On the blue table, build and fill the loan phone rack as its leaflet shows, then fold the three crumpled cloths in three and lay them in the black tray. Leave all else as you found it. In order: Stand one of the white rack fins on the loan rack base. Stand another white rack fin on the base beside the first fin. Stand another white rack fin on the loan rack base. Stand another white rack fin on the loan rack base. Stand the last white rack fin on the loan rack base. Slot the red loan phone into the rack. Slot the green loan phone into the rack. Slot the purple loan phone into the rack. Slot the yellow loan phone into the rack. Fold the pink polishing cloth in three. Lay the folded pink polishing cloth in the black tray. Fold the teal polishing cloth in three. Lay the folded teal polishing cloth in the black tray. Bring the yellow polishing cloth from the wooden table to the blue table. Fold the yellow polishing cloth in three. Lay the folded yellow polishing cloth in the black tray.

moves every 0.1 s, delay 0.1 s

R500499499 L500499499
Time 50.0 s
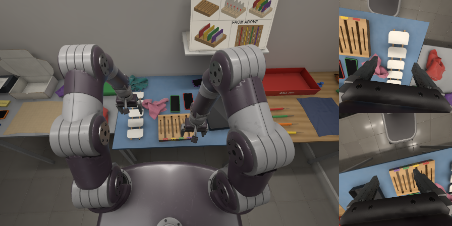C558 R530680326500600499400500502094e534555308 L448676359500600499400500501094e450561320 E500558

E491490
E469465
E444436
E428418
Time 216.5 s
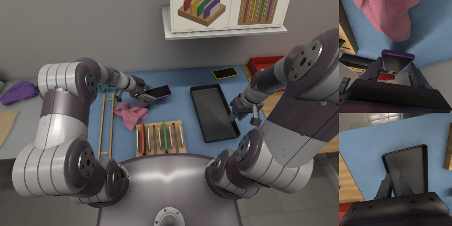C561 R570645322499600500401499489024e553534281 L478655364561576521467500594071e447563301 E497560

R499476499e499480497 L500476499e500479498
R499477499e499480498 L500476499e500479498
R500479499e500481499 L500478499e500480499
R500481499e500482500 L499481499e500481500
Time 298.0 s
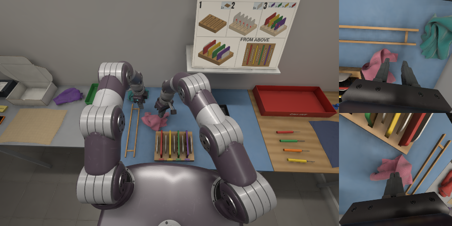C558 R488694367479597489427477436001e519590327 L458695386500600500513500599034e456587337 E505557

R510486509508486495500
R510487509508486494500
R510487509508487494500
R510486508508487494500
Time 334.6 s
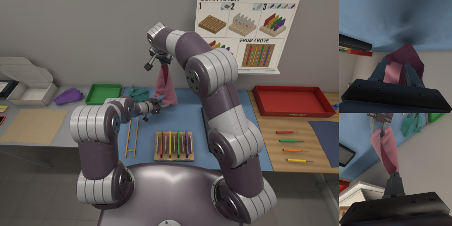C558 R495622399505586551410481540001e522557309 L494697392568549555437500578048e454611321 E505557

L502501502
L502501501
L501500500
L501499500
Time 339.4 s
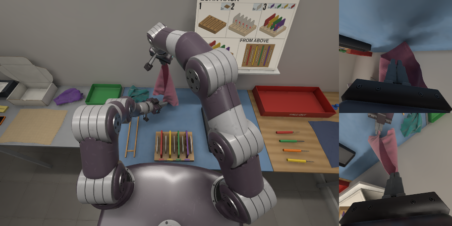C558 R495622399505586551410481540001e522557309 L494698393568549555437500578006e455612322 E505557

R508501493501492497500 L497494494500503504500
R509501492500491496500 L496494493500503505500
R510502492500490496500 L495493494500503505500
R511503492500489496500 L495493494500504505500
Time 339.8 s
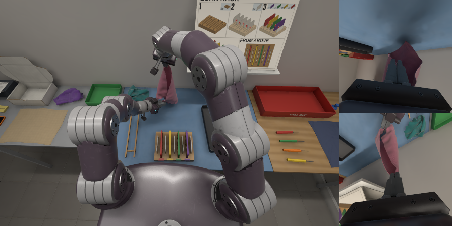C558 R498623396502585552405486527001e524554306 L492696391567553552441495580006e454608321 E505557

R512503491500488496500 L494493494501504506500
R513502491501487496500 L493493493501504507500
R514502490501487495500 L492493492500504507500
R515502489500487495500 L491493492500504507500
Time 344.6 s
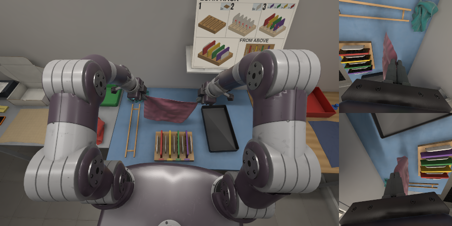C558 R538654364477592532492531405001e550549299 L468654370523593529508469595006e454555300 E505557

hold
hold
hold
hold
hold
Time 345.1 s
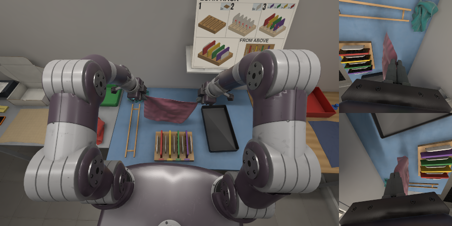C558 R538654364477592532492531405001e550549299 L468654370523593529508469595006e454555300 E505557

hold
hold
hold
hold
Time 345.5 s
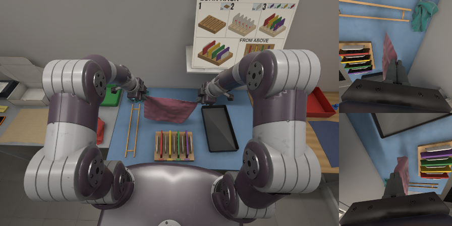C558 R538654364477592532492531405001e550549299 L468654370523593529508469595006e454555300 E505557

hold
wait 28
R502501497 L502501497
R505503495501501500500 L505504495
R509505492501503500500 L509507492499500500500
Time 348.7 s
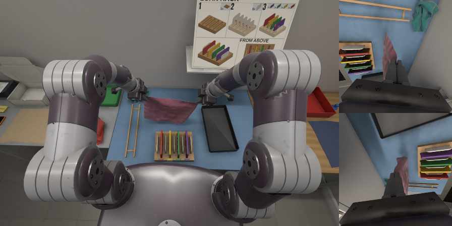C558 R538655363477592532491531405001e550549298 L469655369523593528508469595006e455555300 E505557

R512506489501504499500 L512510489499501499500
R513508487501505499500 L513512488499501499500
R513508488501505499500 L512512489499500499500
R511509491500504499500 L511512491499500499500
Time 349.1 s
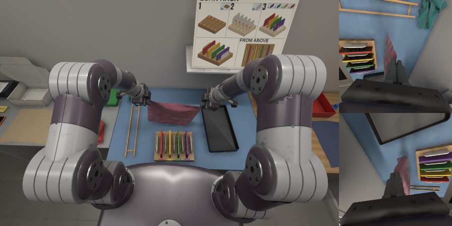C558 R543658359480592535486533407001e551550296 L474660365524593527508471595006e456556300 E505557

R510511496500504499500 L510513495499500499500
R506515504501505499500 L507515504499500499500
R503517511501505499500 L503516512499500498500
R502518515501505499500 L501517516499500498500
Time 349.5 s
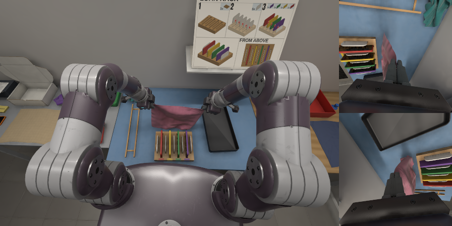C558 R547664359484591537479533408001e552554297 L478666365526593525508472596006e458560303 E505557

R501519517501505499500 L501517518
R501519517502505499500 L501517518500500499500
R501518516502505499500 L501516517499499499500
R501517516501505499500 L501516517
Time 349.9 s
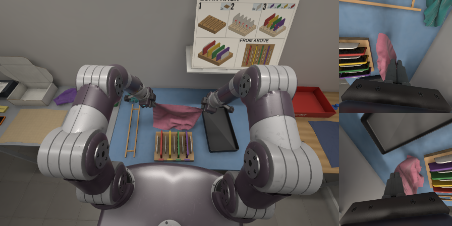C558 R548673366488591539473535410001e552562303 L478675373528593523507474596006e458568311 E505557

R501518518501506499500 L501517517500500499500
R501519520502506499500 L502517520500500499500
R502519521502505499500 L502516522499500499500
R502518522502505499500 L502516522499500499500
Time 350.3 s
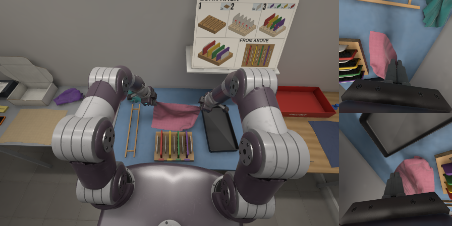C558 R548682375492591541466536413001e551570311 L479683382529593521507476597006e459576320 E505557

R501518522502506499500 L501516522500500499500
R501519522502506499500 L501516522500500499500
R501518523502505499500 L501516523499499498500
R502518523502505499500 L501517523
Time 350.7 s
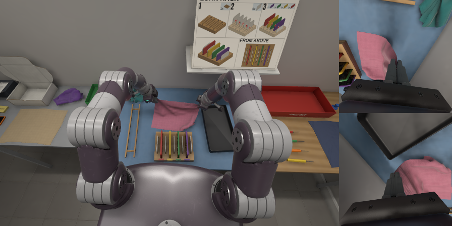C558 R549691385497590543460538417001e550580320 L480690391530593519506478597006e459587328 E505557

R502519523502506499500 L501517523499500499500
R501518522501506499500 L502516523
R501517521501505500500 L501515521500500499500
R501513517502504500500 L501511516
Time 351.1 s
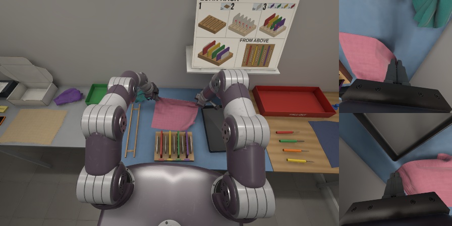C558 R550699395502590544453540421001e548588330 L481698401532593517506480598006e459600335 E505557

R501508510 L501506510500499499500
R500502503501501499500 L500502504
hold
R500499499
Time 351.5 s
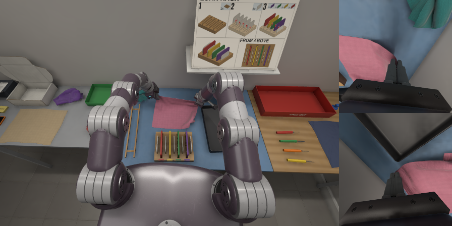C558 R550703399504589545451541423001e548593333 L481702406533593517505480598006e459608338 E505557

hold
hold
R501500497500500500515
hold
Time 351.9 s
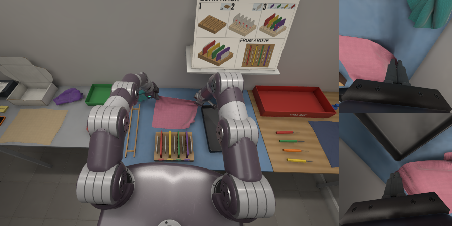C558 R550703399504589546451542423001e548594333 L481702406533593517505480598006e459608338 E505557

R500499498
R500499498
hold
R500497497500500501500
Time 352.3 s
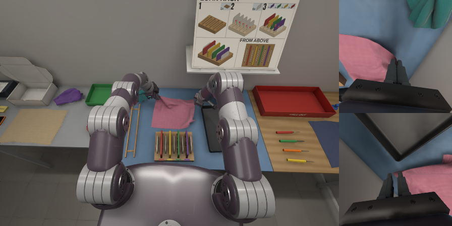C558 R550703399504589546451542423016e548594334 L481702406533593517505480598006e459608338 E505557

R500493497500500503500
R500490496500500504503
R499490493499500504500 L500499499
R498491491498500504500 L500500499500500499500
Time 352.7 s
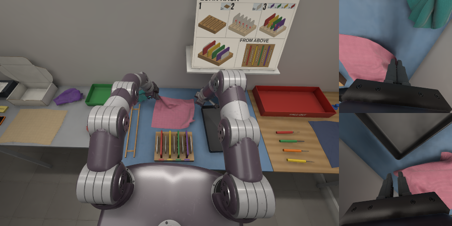C558 R550700399500589545450539423019e549591333 L481702406533593517505480598006e459608338 E505557

R498493490497500504500 L499501500500499498500
R497493489497501505500 L499501500500499497500
R496494487496502505503 L499501500500499497500
R495495484495502505500 L499502500500499497500
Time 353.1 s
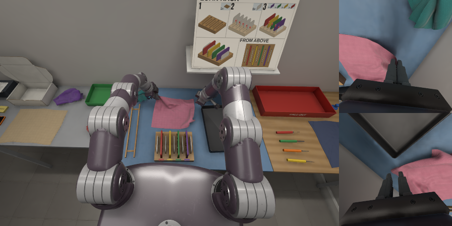C558 R549697395494591542446533422022e550587332 L481702406535592517504481598006e458610338 E505557

R495497482494503506500 L499502500500499496500
R495499481493505506500 L499501500500499497500
R494501479492505506500 L499501500500499497500
R494503478491506506500 L499502500500499497500
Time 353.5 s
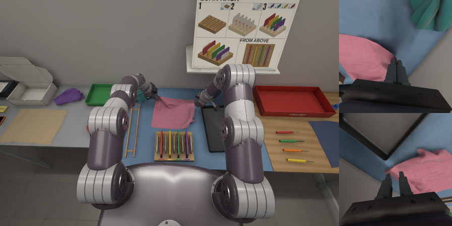C558 R546696388489593534439520423022e551583331 L480704407539590517501481598006e456612338 E505557

R495505477490508505503 L499502500500499497500
R495507477489509505500 L499502499500499497500
R494508477489510505500 L499501500500499497500
R492507479489510504500 L499501500500499497500
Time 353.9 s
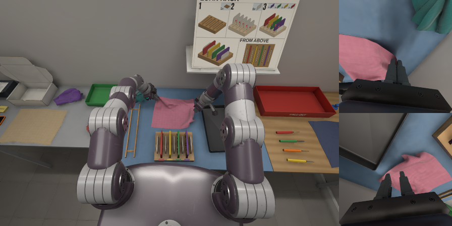C558 R544698379484597521429504430025e551583331 L480705407543588517499481598006e455615339 E505557

R487505483490510503503 L499502500500499497500
R483504487491511502500 L499501500500499497500
R480503491491511501500
R476501494492511500500 L500500498
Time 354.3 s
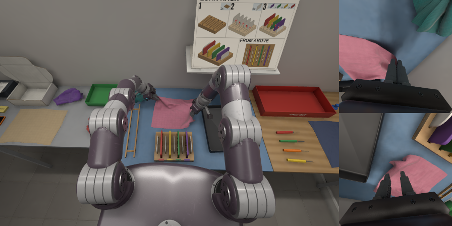C558 R538701372483598509419491443028e548584331 L479706408547587518497482598006e453618339 E505557

R472500496493512499500
R469500498494512499500
R467501499495512498503
R465501499496512498500
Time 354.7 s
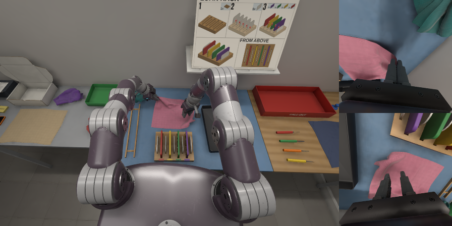C558 R525702372486599501410488459028e539587331 L480706408547587518497482598006e453618339 E505557

R462501499497512497500
R461501498498512497500
R460502496498513497503
R460503494498513497500
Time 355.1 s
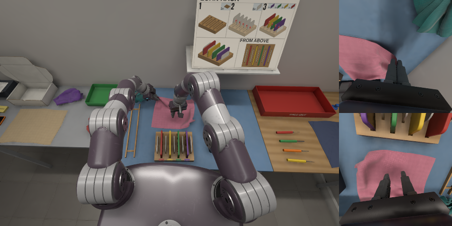C558 R508703372491600499403491476034e527591330 L480706408547587518497482598006e453618339 E505557

R461504492499512497500
R462504491500512497500
R463505489501512497500
R466505487501512498500
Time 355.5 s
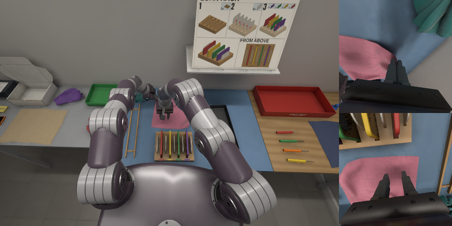C558 R491705369497600499400497495034e515596327 L480706408547587518497482598006e453618339 E505557

R469505486501511498503
R478504490501507499500
R491501495500503500500
hold
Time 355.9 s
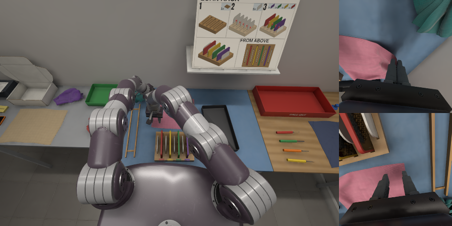C558 R480707365501600500400501508037e506601323 L480706408547587518497482598006e454618339 E505557

hold
hold
hold
R500504499
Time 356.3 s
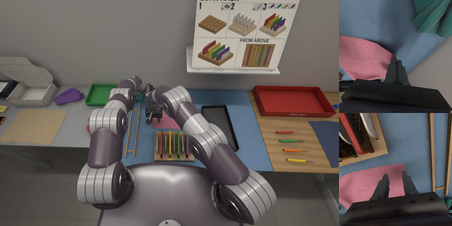C558 R479707365500600500400500509037e506601322 L480706408547587518497482598006e453618339 E505557

R500510498
R501514498
R501516498
R501516498
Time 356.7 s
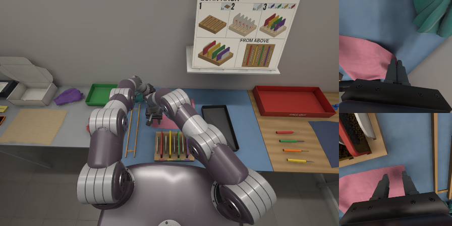C558 R479712364500600500400500509037e505604323 L480706408547587518497482598006e454618339 E505557

R500513498
R501510499
R501507499
R501504499
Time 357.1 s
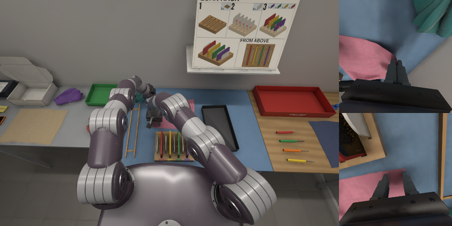C558 R479718364500600500400500509037e505611323 L480706408547587518497482598006e454618339 E505557

hold
hold
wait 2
R501500499
R501502499
